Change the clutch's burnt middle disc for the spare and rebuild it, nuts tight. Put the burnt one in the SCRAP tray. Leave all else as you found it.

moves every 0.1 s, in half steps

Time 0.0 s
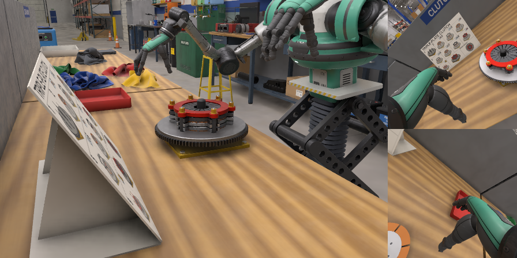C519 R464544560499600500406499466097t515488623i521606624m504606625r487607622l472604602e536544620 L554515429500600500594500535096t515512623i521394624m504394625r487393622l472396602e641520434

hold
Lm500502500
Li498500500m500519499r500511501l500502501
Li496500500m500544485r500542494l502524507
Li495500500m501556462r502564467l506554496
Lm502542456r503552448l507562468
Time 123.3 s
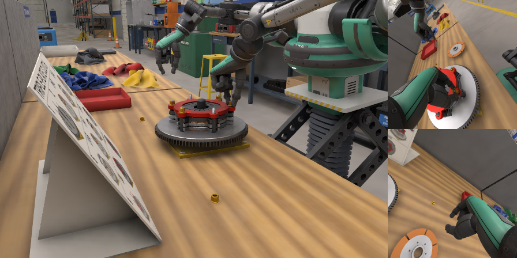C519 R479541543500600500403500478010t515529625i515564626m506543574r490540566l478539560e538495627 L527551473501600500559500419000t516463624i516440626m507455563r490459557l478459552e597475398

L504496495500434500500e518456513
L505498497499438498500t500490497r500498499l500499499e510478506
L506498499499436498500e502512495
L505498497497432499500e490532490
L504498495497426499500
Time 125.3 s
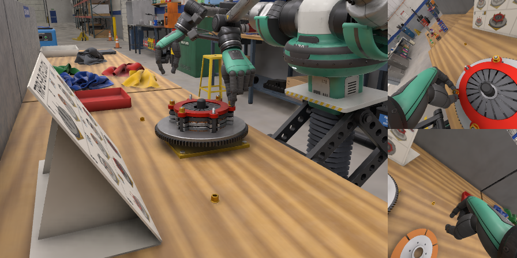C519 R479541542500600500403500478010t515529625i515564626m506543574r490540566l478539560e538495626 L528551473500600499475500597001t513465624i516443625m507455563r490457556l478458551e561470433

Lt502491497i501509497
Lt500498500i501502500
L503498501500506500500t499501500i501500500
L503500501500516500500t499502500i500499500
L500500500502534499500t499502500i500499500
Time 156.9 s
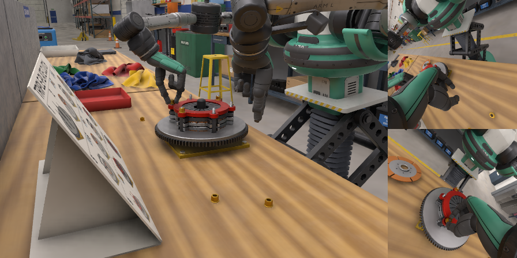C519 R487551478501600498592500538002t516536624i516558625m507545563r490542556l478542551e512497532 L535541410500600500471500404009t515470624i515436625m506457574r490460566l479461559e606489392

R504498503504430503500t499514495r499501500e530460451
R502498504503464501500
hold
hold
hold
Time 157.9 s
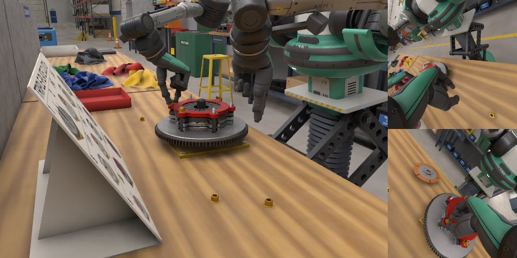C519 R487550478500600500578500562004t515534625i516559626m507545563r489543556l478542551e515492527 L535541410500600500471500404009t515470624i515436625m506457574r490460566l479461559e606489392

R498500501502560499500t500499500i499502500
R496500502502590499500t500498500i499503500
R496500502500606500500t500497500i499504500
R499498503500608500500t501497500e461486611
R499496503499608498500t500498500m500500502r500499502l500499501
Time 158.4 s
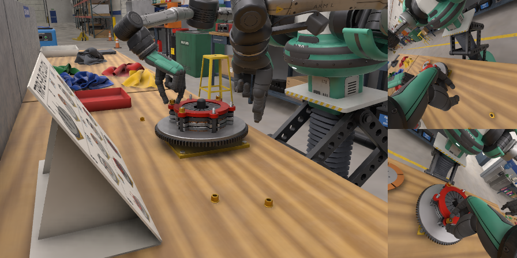C519 R487551478499600501599501490009t515531625i515563626m507545563r489543556l478542551e508493544 L535541410500600500471500404009t515470624i515436625m506457574r490460566l479461559e606489392

R501496502499608498500m500498507r500500504l500499504
R500496500497608499500m500499504r500499504l500499503
R500498500498606501500m500499507r501497504l501499505
R501498502500604500500m499500505r501498504l501499504
R503498501497600499500m499500505r500498504l500500503e517450573
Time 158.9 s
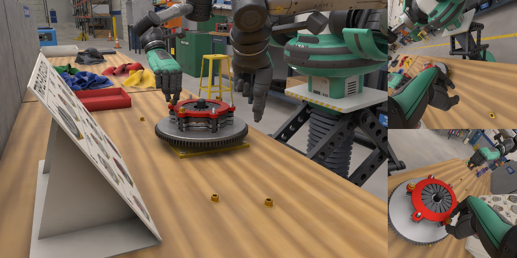C519 R487551479499600502548502412010t515530625i515564626m507543571r490540562l478540557e506488572 L535541410500600500471500404009t515470624i515436625m506457574r490460566l479461559e606489392

R502498499497596499500r500500502l500500502
R502498499498590501500m500500502r500500502e530410518
R504500498500582500500
R504500498500574500500r500500502
R502498499500568500500l501499501
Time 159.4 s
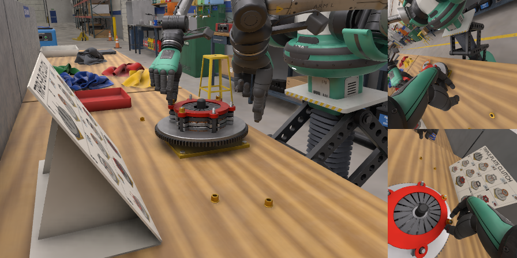C519 R487551478501600500471501404010t515530625i515564626m506543574r490540565l478540559e514464573 L535541410500600500471500404009t515470624i515436625m506457574r490460566l479461559e606489392

R500498504501558502500e553414434
R500498504501550502500e531458460
R499500503500546500500e512484477
R498500501500554500500e498504488
R499500498502574499500e478528494
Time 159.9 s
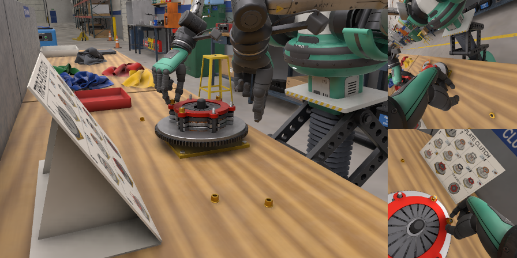C519 R487551479500600500429500430010t515530625i515564626m506543574r490540566l479539560e521453563 L535541410500600500471500404009t515470624i515436625m506457574r490460566l479461559e606489392

R501500497502592499500e464550488
R500498500500602500500e459562472
R501500502502604499500
R501500502502606499500
R504502498502608499500e488550424
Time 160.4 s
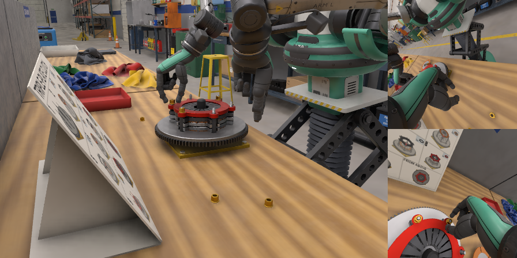C519 R487550479500600499401500512010t515530625i515564626m506543574r490540566l479539560e515464553 L535541410500600500471500404009t515470624i515436625m506457574r490460566l479461559e606489392

R504502498504608498500e483570432
R501504502504608498500
R501502502504608498500
R505502502503608496500e514538430
R505502502501608497500
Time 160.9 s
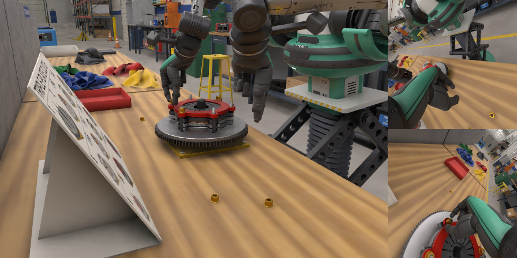C519 R487550479500600500456500590010t515530625i515564626m506543574r490540566l479539560e514478535 L535541410500600500471500404009t515470624i515436625m506457574r490460566l479461559e606489392

R503500501502594499500
R501500502502554499500
R501500502500518500500
hold
hold
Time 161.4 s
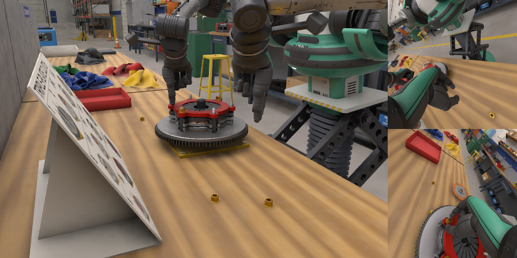C519 R487550479500600500499500600010t515530625i515564626m506543574r490540566l479539560e516484529 L535541410500600500471500404009t515470624i515436625m506457574r490460566l479461559e606489392

Rt500505500i501495500
R499500498500498500500t500506500i501494500
R500500500500496500500t500506500i501494500
R502500499500492500500t500506500i500494500
R502498499500484500500t500503499i500496499
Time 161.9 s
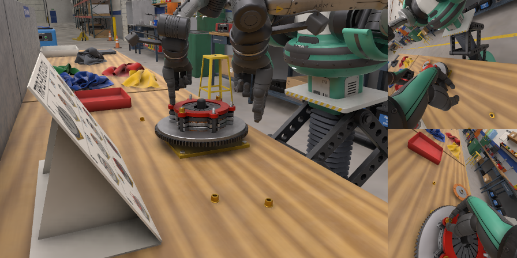C519 R487550479500600500496500600003t515534625i516560626m506544574r490540566l479539560e516484529 L535541410500600500471500404009t515470624i515436625m506457574r490460566l479461559e606489392

R502500499499472498500t500508497i501491497m500500498r500501498l500501499
R501500502497440499500t501513495i503486494m500500497r500500497l500500497
R501498502498410501500t501514495i503484494l501500497
R500498500499394503500t501515495i503484494m500500497r500500497l501500497e491456553
R500498500498392501500m500500497r500500497l501501497
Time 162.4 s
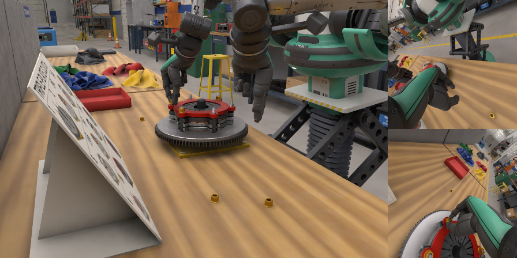C519 R487551479500600500439500579000t515536624i516559626m506544571r490540563l479539557e513476538 L535541410500600500471500404009t515470624i515436625m506457574r490460566l479461559e606489392

R500498500500392500500t501514495m500500497r500500497e480482584
R500498500500394500500m500500497r500500497l500500498
R499498498498396501500m500500497r500500497l500500498
R499498498497396499500e491496596
R499496498497400499500m500500497r499501498l500501498
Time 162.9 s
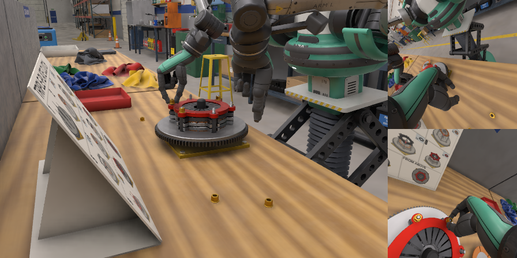C519 R487551479500600501400500493000t515536624i516559626m506544566r491540559l479540553e509473561 L535541410500600500471500404009t515470624i515436625m506457574r490460566l479461559e606489392

R499496498498404501500e500508582
R499498498498410501500
R499496498497414499500m500501498r500501499l500501499
R501496497497420499500e503516546
R501496497497426499500
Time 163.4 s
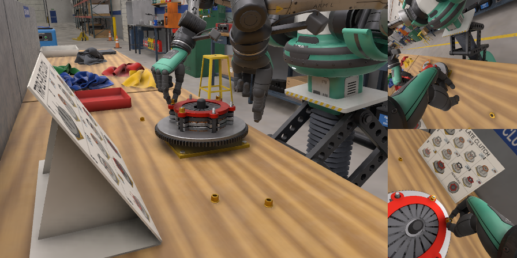C519 R487551479500600501437501422001t514536624i516558626m506545563r490541557l478541551e509477579 L535541410500600500471500404009t515470624i515436625m506457574r490460566l479461559e606489392

R501496497498428501500t503515495r500502499
R501498497498430501500
R500496500498428501500
R500496500498426501500
R502498499500422500500
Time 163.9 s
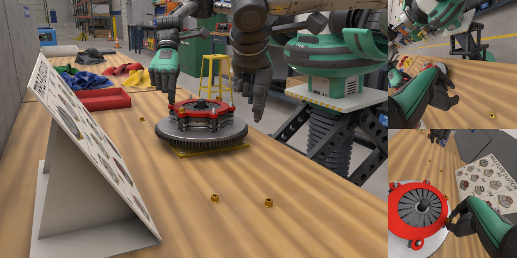C519 R487551478500600500498500400002t516535624i517558625m506545563r490543556l478542551e507488582 L535541410500600500471500404009t515470624i515436625m506457574r490460566l479461559e606489392

R502498499500418500500e486544462
R502498499499410498500
R502498499497404499500e488528424
R502500499498400501500
R503502501501398502500
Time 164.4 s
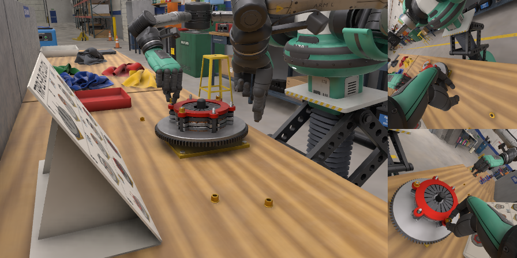C519 R487550478500600499572500431002t516535624i517558625m506545563r490543556l478542551e504497566 L535541410500600500471500404009t515470624i515436625m506457574r490460566l479461559e606489392

R504502500501394502500
R502502499501392502500e520496379
R503502501501392502500
R503500501502392504500
R504500503502398504500e538478404
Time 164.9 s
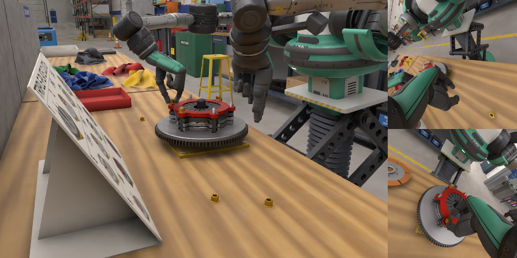C519 R487550478501600498598500522002t516535624i517558625m506545563r490543556l478542551e510499537 L535541410500600500471500404009t515470624i515436625m506457574r490460566l479461559e606489392

R504500503502406504500e539454426
R501496502502432504500e530458451
R499494503504466503500i502487495
R499494503
hold
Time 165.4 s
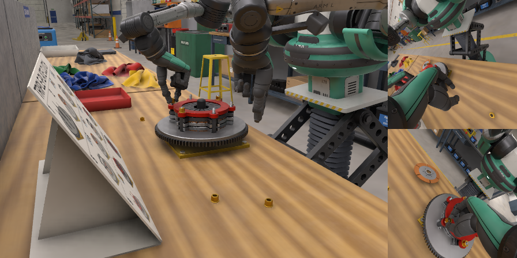C519 R488550478501600499576499566002t517535625i517558625m506545563r490543556l478542551e516492526 L535541410500600500471500404009t515470624i515436625m506457574r490460566l479461559e606489392

hold
hold
hold
hold
hold
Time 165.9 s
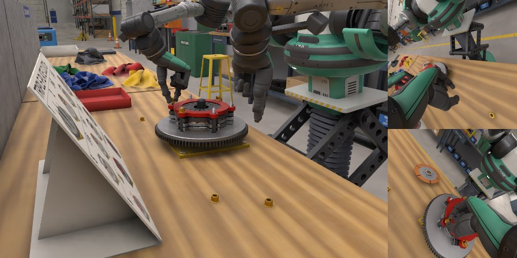C519 R488550478500600500576500565002t516535624i517558625m506545563r490543556l478542551e516492526 L535541410500600500471500404009t515470624i515436625m506457574r490460566l479461559e606489392

R497498504
hold
hold
hold
R501488502e502486499 L483500523500506500500t500502500i500497500
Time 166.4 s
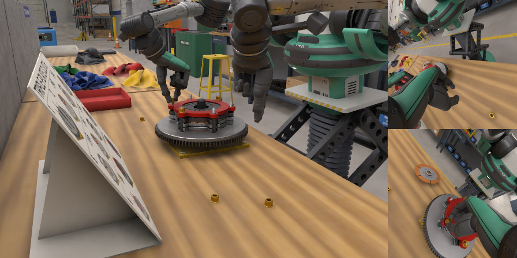C519 R487549479500600500576500565002t515535624i517558625m506545563r490543556l478542551e516492526 L535541410500600500471500404009t515470624i515436625m506457574r490460566l479461559e606489392

R499474503500502500500e504476500 L463500545500510500500
R494462510500516500500e501472513 L447500566500514500500t500502500
R489460522500532500500 L440498577500514500500
R484474536500552500500e469490560 L436500583500516500500
R478492547499570498500e459504587 L435502584498518501500
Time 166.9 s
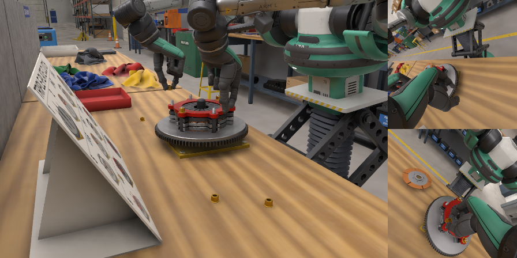C519 R485542484499600500591500541002t515535624i517558625m506545563r490543556l478542551e513486533 L520541429501600500458500409012t515473624i515434625m506457574r490460566l479461559e589487398

R473498554499582498500 L433500585498518501500
R472498557500586500500t504516495i501486495 L433500585500516500500e422498557
R472496557500588500500 L437500580501516502500e425498562
R473498558499588498500e488504628 L443500575499516503500
R473498558499588498500e495516628 L450500567499514503500
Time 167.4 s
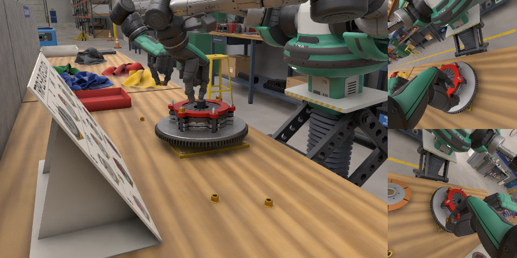C519 R477542499500600500593500463001t517536624i516559626m506545563r490543556l478542551e506485563 L503541450501600500445500417013t515473624i515434625m506457574r490460566l479461559e568487413

R473498558500588500500e509514628 L455500559501512502500
R472498557500588500500t500514495e522500618 L463504548501510502500
R472498557500588500500 L468508538498506501500
R475496557500588500500 L481512524498504501500
R475502557499588498500 L492520514
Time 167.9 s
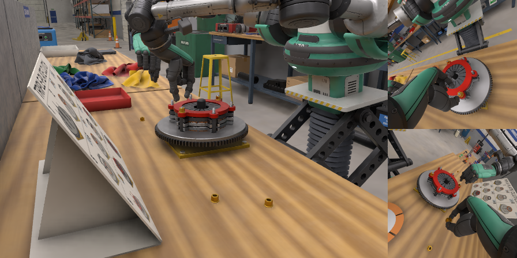C519 R470541514500600501537501407001t517536624i516559626m506545563r490543556l478542551e512486594 L495544461501600500439500421013t515473624i515434625m506457574r490460566l479461559e557490427

R474508556500586500500e547496586 L495512503501502502500e496506505
R477522549500580500500e545496569 Le500502500
R486548533500554500500e529508544
R493570516500526500500e506518515
R498582505e494522497
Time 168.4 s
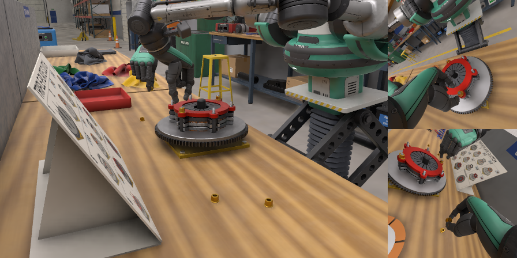C519 R465553523500600500488500401001t517536624i516559626m506545563r490543556l478542551e520488608 L495545461500600500439500421013t515473624i515434625m506457574r490460566l479461559e556491428

R500576500e492520493 L500500500
R500566500e491518491
R501558502
R501548502
R500540500
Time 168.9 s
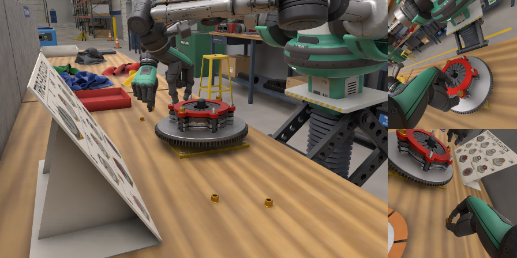C519 R465570523500600500488500401001t517536624i516559626m506545563r490543556l478542551e518493606 L494545461500600500439500421013t515473624i515434625m506457574r490460566l479461559e556491428

R500532500
R502524499
R502512499t499514495i502485494
hold
hold
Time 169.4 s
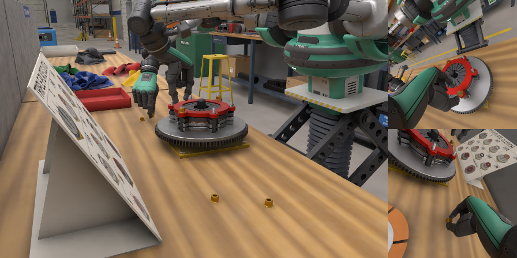C519 R465574523500600500488500401001t515536624i516558625m506545563r490543556l478542551e517495605 L494545461500600500439500421013t515473624i515434625m506457574r490460566l479461559e556491428

hold
hold
hold
R502498499
hold
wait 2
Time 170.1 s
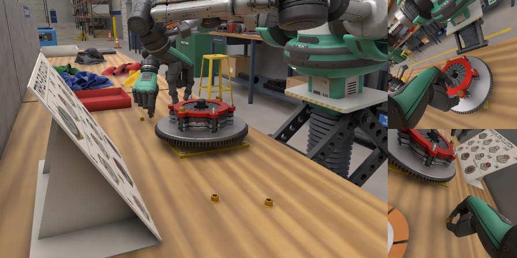C519 R465574523500600500488500401001t514536624i516558625m506545563r490543556l478542551e517495605 L494545461500600500439500421013t515473624i515434625m506457574r490460566l479461559e556491428

R500504500 L502514499
R500508500 L504530498
R500510500t503515495 L504532498
R500510500 L502522499
R502510499 L500510500
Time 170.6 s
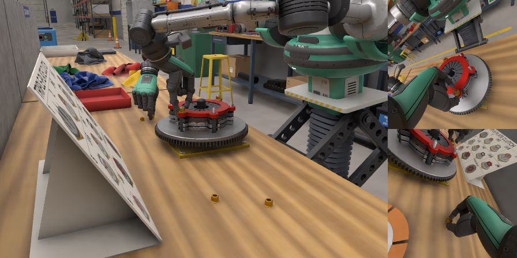C519 R465576523500600500488500401001t515536624i516558625m506545563r490543556l478542551e516496605 L495551461500600500439500421013t515473624i515434625m506457574r490460566l479461559e557493427

R502508499
R500504500
hold
R501500502
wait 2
R500500500
Lt500495500i500505500
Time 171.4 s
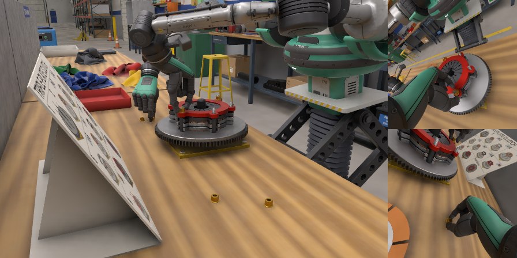C519 R465577523500600500488500401001t516536624i516558625m506545563r490543556l478542551e516496605 L495551461500600500439500421012t515473624i515434625m506457574r490460566l479461559e556494427

R500502500 L503500501
L503500501500498500500t500495500i500505500
Lt500496500i500505500
L500498500500498500500t500496500i500505500
L501500502500496500500t500501500i500505500
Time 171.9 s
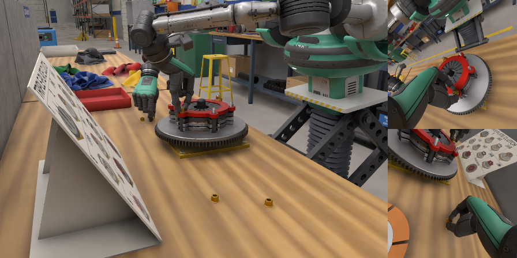C519 R465577523500600500488500401001t516535624i516558625m506545563r490543556l478542551e516496605 L495551461500600500440500420003t515467625i516441626m506457574r490460566l479461559e557494427

L501500502500492500500i500504500
L500500500500484500500t501493498i501505498r500500499
Rt500515495 L499500498500472500500t502486496i502509496m500500497r500500497l500500497
L499500498500462500500t502482495i502513495l501500497
L501498497500450500500t502484495i502513495m500500497r500500497e535484456
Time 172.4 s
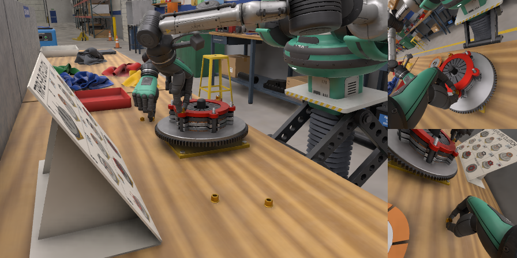C519 R465577523500600500488500401001t515536624i516558625m506545563r490543556l478542551e516496605 L495551461501600500461500408001t513466624i516443625m506457572r490460563l479461557e560493421

L501498497500436500500m500500497r500500497l501499498
L500498496501422502500t504486495m500500497l501500498
L500498496503410501500m500500497r500500497l500500498e565470439
L499498494503406501500m500500497r500500497l500500498
L500498496501410502500
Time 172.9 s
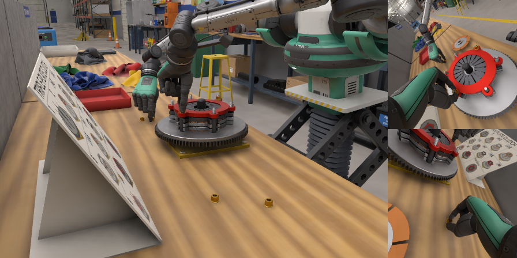C519 R465577523500600500488500401001t515536624i516558625m506545563r490543556l478542551e516496605 L495551460501600500535500406000t514464624i516442626m506456567r490460559l479460554e574486407

L500498496501416502500t503488496m500500497r500499497l500499498e548444483
L502498495501420502500e537436496
L502498495500424500500m500500497l500499498e526440506
L501496497500428500500
L501498497500434500500m500499498r499499499l500499499e498410554
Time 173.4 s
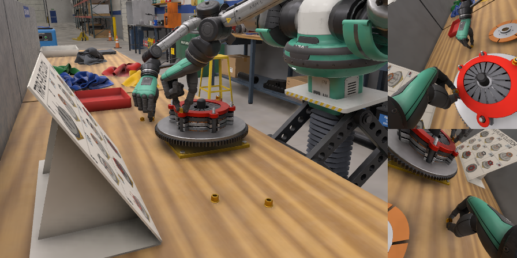C519 R465577523500600500488500401001t514536624i516558625m506545563r490543556l478542551e516496605 L495551460500600501587500451000t515464624i516441626m506456564r491459557l478459551e582470408

L501496497500440500500
L503496496499444498500e488410589
L504498495498444496500r500498499e489442568
L503498496496440497500e490486524
L504500498497432499500e485518494
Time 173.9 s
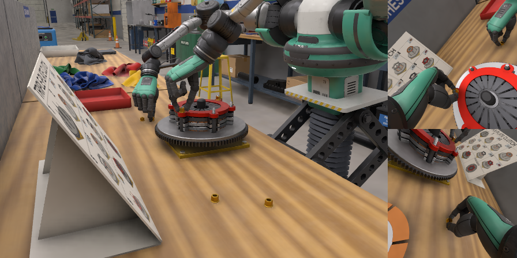C519 R465577523500600500488500401001t514536624i516558625m506545563r490543556l478542551e516496605 L495551460501600501600499503001t516463623i516441626m506455563r490457556l478458551e580454423

Rt502515495i502486495 L502500499497422499500t501490497i503516494e474538487
L500500500497412499500e461550492
L500500500497404499500e448554508
L501500502496400497500
L499500503496396497500e437534555
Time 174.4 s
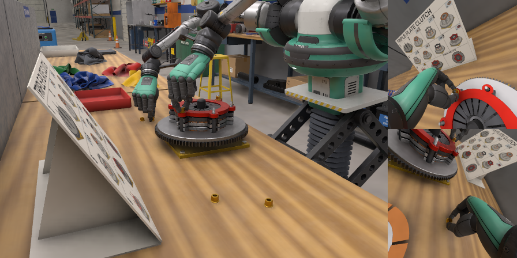C519 R465577523500600500488500401001t514536624i516558625m506545563r490543556l478542551e516496605 L495551460499600501564499577001t515465624i517442625m506455563r490457556l478458551e569465424

L498500505497394499500e437558546
L498500505497394499500
L500500504499394498500
L500498504499392498500t504488496
L500498504499392498500
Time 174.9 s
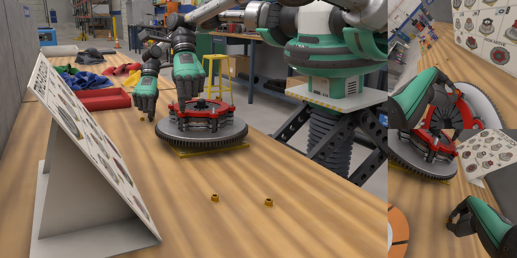C519 R465577522500600500488500401001t514536624i516558625m506545563r490543556l478542551e516496605 L495551460499600500471500596001t514464624i517442625m506455563r490457556l478458551e555478437

L502500504499394498500e470548549
L502498504500414500500
L502498504500454500500
L501500502502486499500
hold
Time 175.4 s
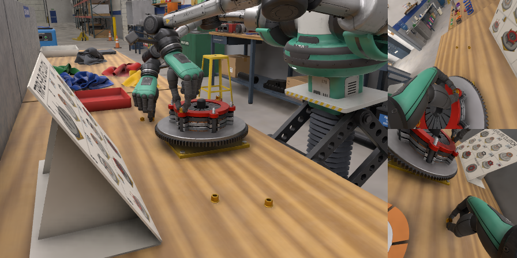C519 R465577522500600500488500401001t514536624i516558625m506545563r490543556l478542551e516496605 L495551461500600500429500570001t516465624i517442625m506455563r490457556l478458551e551485444

hold
Rt501509498i501492498 L501498502500502500500t501493498i501509497
Rt500501500i500499500 L501498502500504500500t500499500i500501500
Rt500499500i500501500 L501500502500514500500t500501500i500499500
Rt500499500i500502500 L500500500500530500500t500501500i500498500
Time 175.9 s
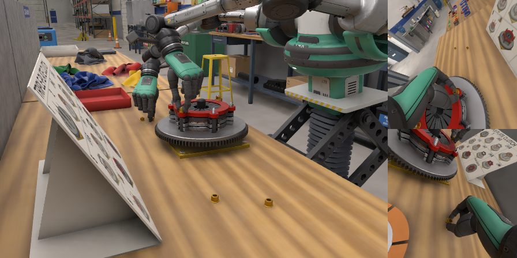C519 R465577522500600500488500401003t514534625i516559626m506545563r490543556l478542551e516496605 L496551461500600500434500575004t517466624i516440626m506455563r490457556l478458551e551485443

Rt500498500i500502500 L498500501500560500500t500502500i500498500
Rt500497500i499503500 L497498499500590500500t500503500i500498500
Rt500493500i499506500m500500502r500498502l500499502 L499498498500604500500i500498500
R500500500t501492500i499507500m500500504r500497504l500498505 L500498496500608500500i500499499e538456445
R500486500i499507500m500499504r500498506l500499504 L500500496500608500500
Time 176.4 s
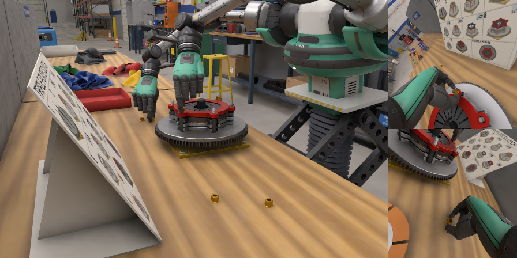C519 R465577523500600500488500401012t515528624i515565625m506545566r490540559l478540554e516496605 L495551460500600500514500599008t516469624i516437625m506455563r490457556l478458551e558477433

R500468500t501495500i500506500m500499507 L502500495500606500500t499500500m500501503r500502502l500501502
R502454499t500500499i500501500m500500504r500500503l500500502e507480508 L503500496500604500500t499501500i499499500m500501506r500501504l501502503e556480428
R502450499t500502500i500498500m500501504r500500502e506480506 L503498496501604502500m500501507r500503505l501502505
R502458499m500500502r500500502e506484506 L503498496503604501500m500500504r500501506l500501503
R499470498i500497500m500500502r500500502l500500502 L502500495503602501500m500500502
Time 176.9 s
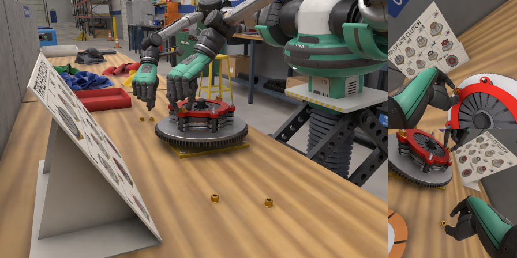C519 R466566523500600500488500401013t515528624i515567625m507544572r490540564l478540557e518492607 L495551459501600500589500545009t516470624i516436625m506456570r490460562l478460556e572472415

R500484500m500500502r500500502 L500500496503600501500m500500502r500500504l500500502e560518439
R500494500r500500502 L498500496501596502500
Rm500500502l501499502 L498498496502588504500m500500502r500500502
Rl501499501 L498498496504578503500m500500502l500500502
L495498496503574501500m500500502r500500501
